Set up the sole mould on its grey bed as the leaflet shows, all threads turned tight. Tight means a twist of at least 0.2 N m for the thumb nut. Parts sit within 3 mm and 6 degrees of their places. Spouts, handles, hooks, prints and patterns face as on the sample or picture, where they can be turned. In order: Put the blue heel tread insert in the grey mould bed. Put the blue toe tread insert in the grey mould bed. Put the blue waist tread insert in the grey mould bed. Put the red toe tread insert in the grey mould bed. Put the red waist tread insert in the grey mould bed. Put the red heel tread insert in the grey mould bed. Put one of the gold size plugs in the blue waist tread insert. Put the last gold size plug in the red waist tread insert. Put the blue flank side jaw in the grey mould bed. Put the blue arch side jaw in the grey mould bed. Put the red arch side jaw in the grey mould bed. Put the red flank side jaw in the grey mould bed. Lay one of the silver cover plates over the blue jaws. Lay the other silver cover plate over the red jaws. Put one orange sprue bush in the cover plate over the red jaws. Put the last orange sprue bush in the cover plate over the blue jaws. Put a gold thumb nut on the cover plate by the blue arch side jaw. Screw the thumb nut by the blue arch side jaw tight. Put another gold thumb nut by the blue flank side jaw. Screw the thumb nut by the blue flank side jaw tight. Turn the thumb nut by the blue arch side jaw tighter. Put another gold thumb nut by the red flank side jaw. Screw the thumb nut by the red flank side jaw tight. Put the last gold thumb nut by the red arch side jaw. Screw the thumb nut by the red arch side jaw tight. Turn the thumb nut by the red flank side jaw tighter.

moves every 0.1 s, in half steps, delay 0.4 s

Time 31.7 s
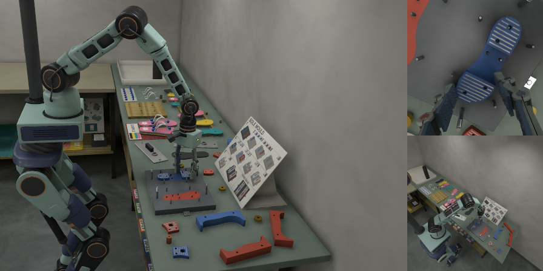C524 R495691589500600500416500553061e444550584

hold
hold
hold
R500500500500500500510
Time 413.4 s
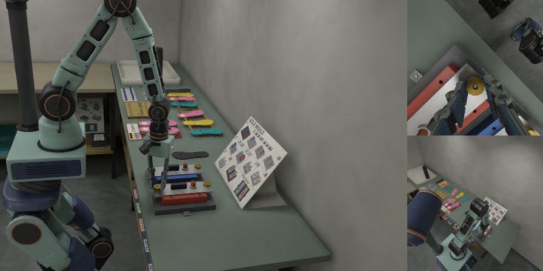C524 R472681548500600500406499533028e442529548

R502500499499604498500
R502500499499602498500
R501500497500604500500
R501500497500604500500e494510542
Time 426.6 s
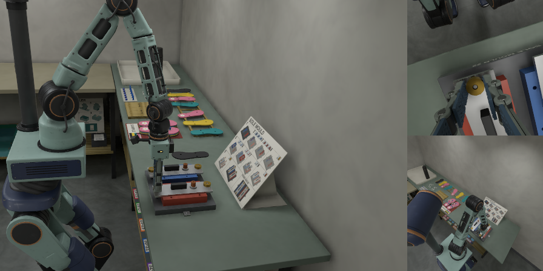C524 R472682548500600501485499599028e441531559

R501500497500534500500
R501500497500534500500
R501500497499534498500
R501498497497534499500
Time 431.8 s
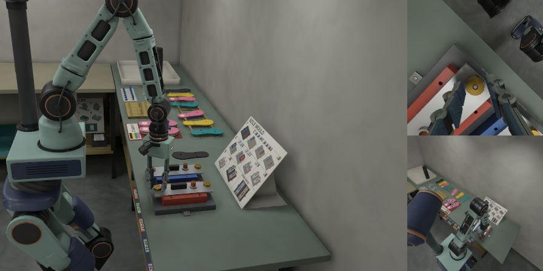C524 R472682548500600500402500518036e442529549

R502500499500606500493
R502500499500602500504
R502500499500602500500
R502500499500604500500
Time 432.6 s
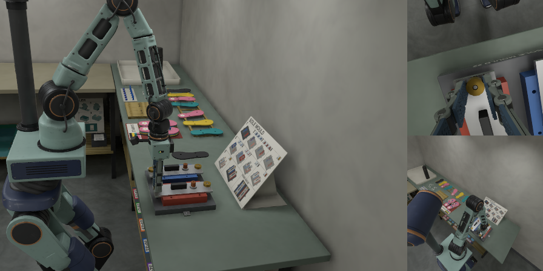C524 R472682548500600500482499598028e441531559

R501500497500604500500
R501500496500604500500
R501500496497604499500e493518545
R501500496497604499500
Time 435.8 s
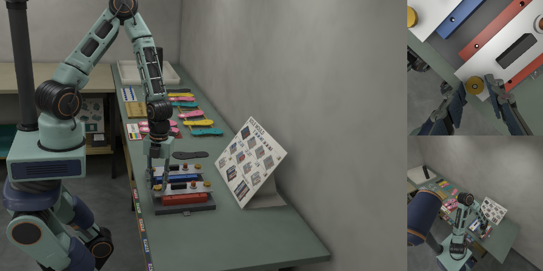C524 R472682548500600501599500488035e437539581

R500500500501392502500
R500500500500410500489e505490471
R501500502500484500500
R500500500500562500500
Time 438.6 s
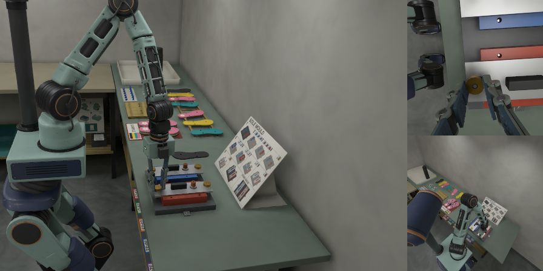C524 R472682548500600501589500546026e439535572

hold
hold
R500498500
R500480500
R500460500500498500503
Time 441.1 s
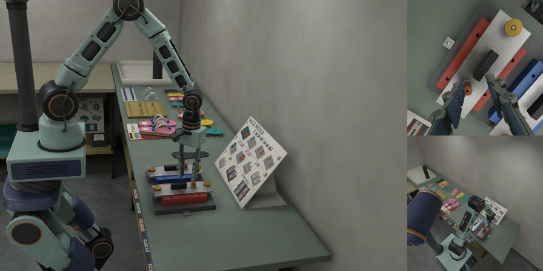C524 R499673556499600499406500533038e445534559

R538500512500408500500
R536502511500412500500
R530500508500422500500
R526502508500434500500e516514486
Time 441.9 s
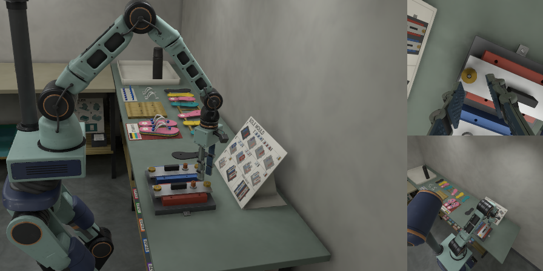C524 R514673560500600500447500415038e456539548

hold
hold
R499514498500502500500
R499528498
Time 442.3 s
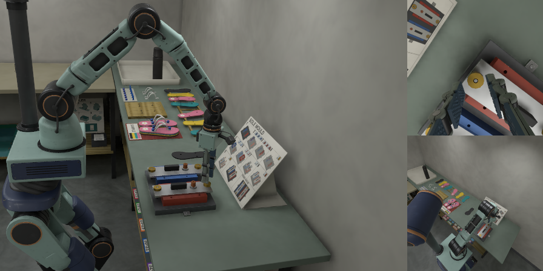C524 R516676561500600500463500407038e459542547

R499530498
R500520500
R500510500500502500500
hold
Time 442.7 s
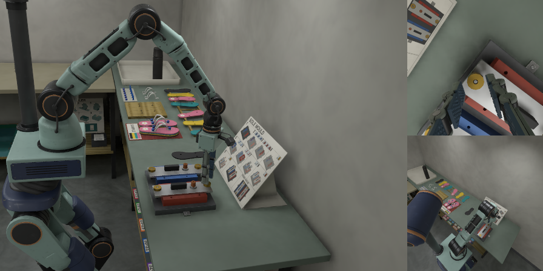C524 R516678561500600500462500407038e459543547

hold
R500500500500500500486
hold
hold
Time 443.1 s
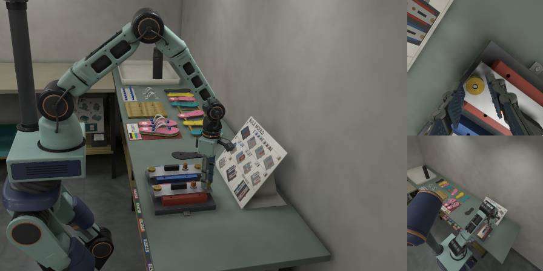C524 R516682561500600500462500408038e462545547

hold
hold
R500500500500500500494
hold
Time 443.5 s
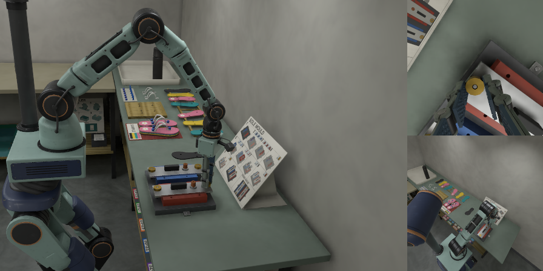C524 R516682561500600500462500408028e462545547

hold
R500500500500542500500
R500500500499586498500
R500500500499602498500
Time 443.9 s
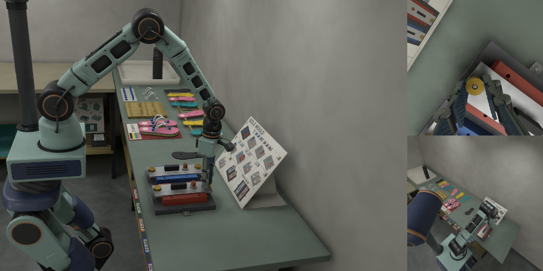C524 R516682561500600500462500408027e462545547

R500500500500596500500
R500500500500574500500
R500500500500548500500
R499500498500536500500
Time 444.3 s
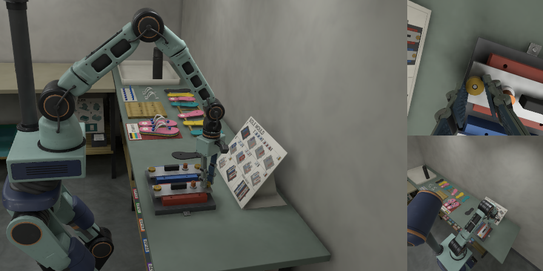C524 R516682561500600500428500431027e461545550

R499500498500534500500e495502521
R499500498498534501500
R499500498497538499500
R499498498499562498500
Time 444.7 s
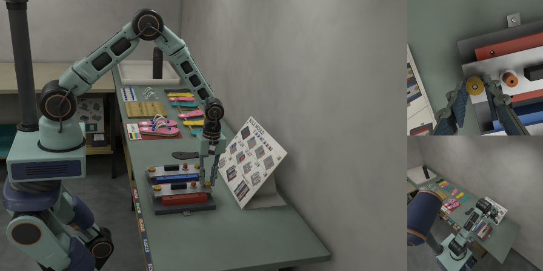C524 R517682561500600500403500474027e460546555

R499498498500588500500
R498498501500602500500
R498498501499598498500
R498498501499572498506
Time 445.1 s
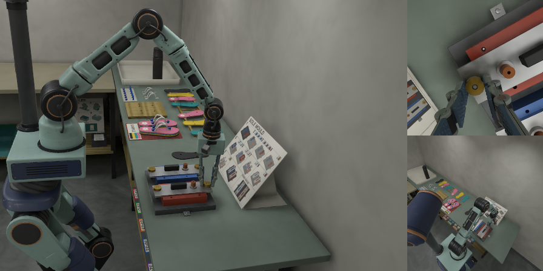C524 R517683561500600500400500503027e459546559

R500498500500550500500
R500498500500536500500
R500498500500534500500
R500498500500534500500
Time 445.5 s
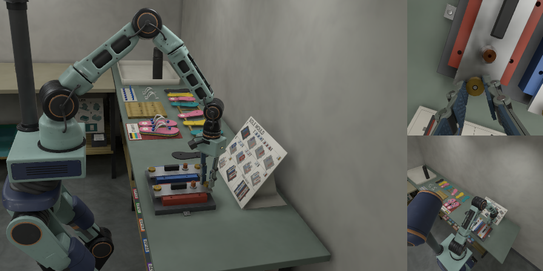C524 R517683561500600500427500568026e458548566

R500498500499538498500e493506524
R500498500499562498500
R500498500500588500500
R500498500500600500500
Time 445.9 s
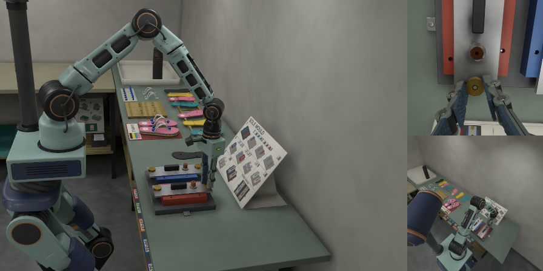C524 R517683561500600500449499586026e457549569

R500496500499600498500
R500496500497574499500
R500496500499548498500
R500496500500536500500
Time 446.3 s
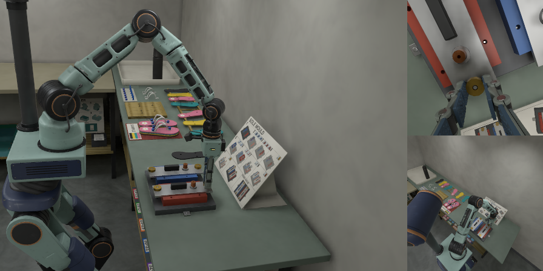C524 R517683561500600501499499600026e456551574

R500496500500534500500e496510518
R500496500500534500500
R500496500499534498500
R500496500499534498500
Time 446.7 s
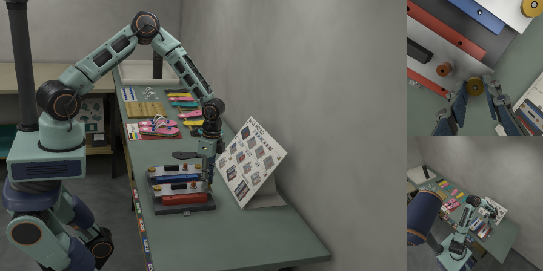C524 R517683561500600500547500588026e455553580

R500496500500534500500
R500500500500492500500
R500500500500478500500
hold
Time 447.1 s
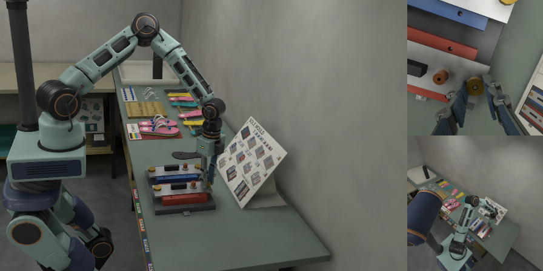C524 R517683561500600500568500573026e454555583

hold
hold
R500500500500500500490
hold
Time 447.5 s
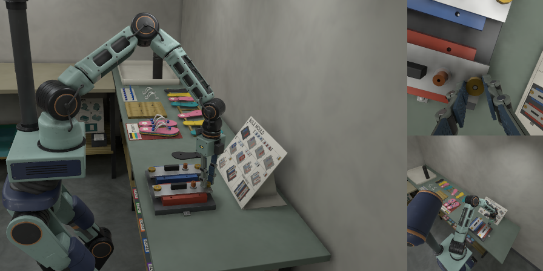C524 R517683561500600500568500573026e454555583

hold
hold
R500500500500502500500
R500500500500512500500
R500500500500524500500
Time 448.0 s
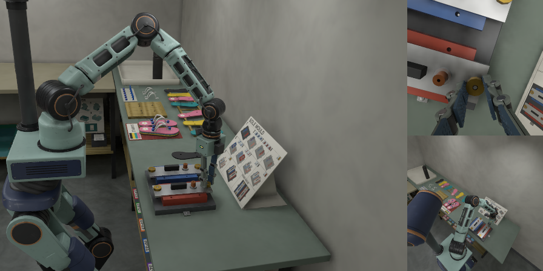C524 R517683561500600500568500573026e454555583

R500500500500530500500
R500500500500530500500
R500500500500530500500
R500500500500530500500
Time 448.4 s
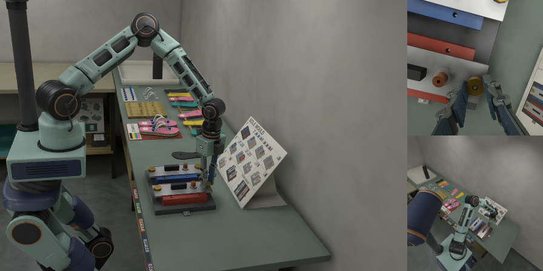C524 R517683561500600500573500569026e454555583

R500500500499530498500
R500500500499528498500
R500500500500522500500
R500498500500516500500e497506510
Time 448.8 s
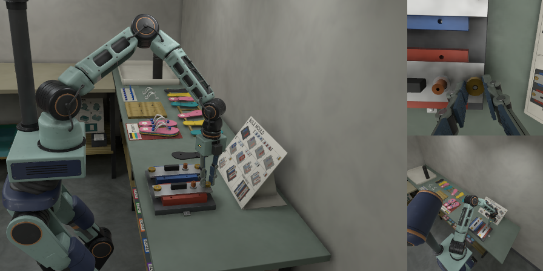C524 R517683561500600500586500551026e454557585

R500500500500494500500
hold
hold
hold
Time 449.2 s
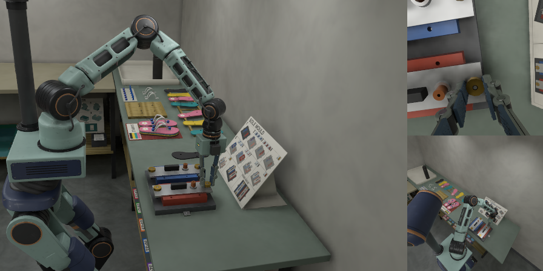C524 R517683561500600500593500536026e453558586

hold
R500500500500498500521
hold
hold
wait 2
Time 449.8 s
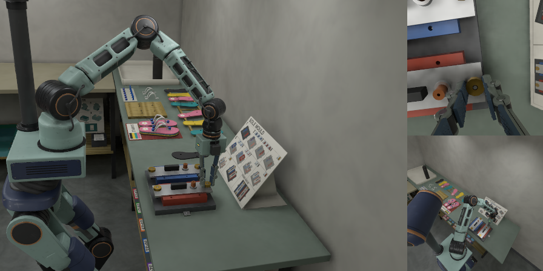C524 R517683561500600500592500539026e453558587

hold
R500488500
R500466500
R496448501500496500500
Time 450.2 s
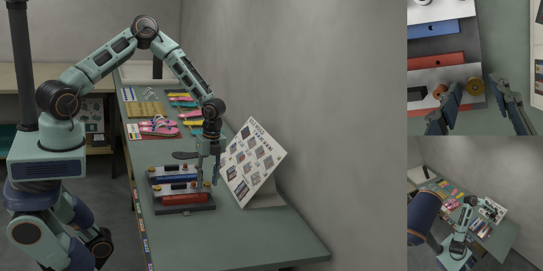C524 R517683561500600500592500539047e453558587

R492444501500490500500
R487446500500484500500
R482450502498478501500
R478452504499472503500
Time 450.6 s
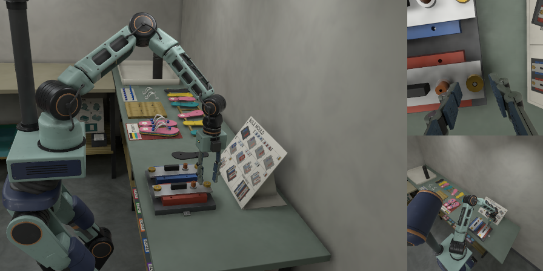C524 R517678561500600500592500540047e452556586

R473448503501466502500
R473442501500464500500
R471442502498464501500
R472444504499464503500
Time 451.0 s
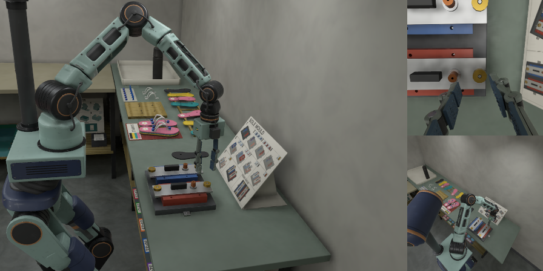C524 R513667561500600500585500552047e445547584

R473446503501466502500
R477450502501470502500
R480460503499474503500
R486470503498478501500
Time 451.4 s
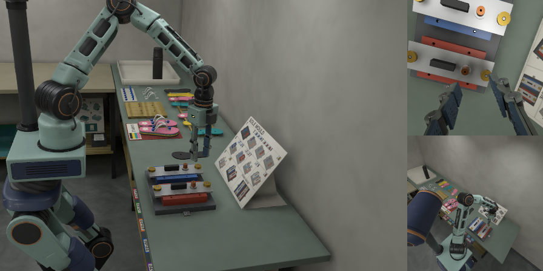C524 R507654562501600500568500574047e436537580

R490478501500484500500
R492484501
R496494499501498502500
hold
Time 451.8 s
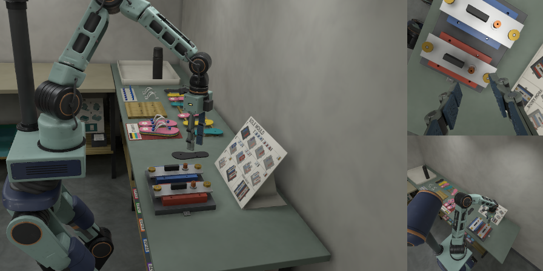C524 R502644562500600500550500587047e428530574

hold
hold
hold
hold
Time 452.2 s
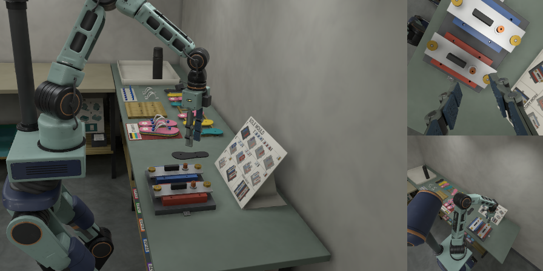C524 R501641563500600500545500589047e425527571

hold
hold
hold
hold
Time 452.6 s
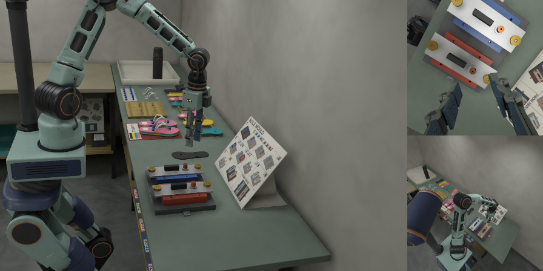C524 R501641563500600500545500589047e426527571

hold
hold
hold
hold
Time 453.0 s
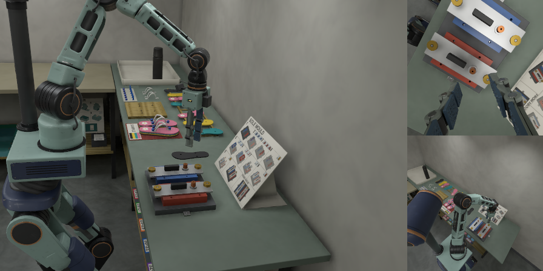C524 R501641563500600500545500589047e426527571

done
